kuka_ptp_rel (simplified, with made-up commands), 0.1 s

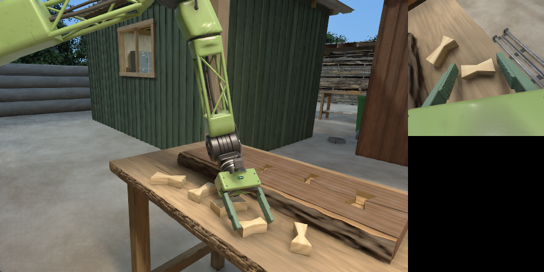R joints 7 62 105 -87 54 -15, 826 -295 893, -2 -81 -59, -100 2 0, 84. Torso joints 816. Base. Camera 502 -739 1245, 37 90 -25, 93 -38 3

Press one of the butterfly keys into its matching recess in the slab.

; hold
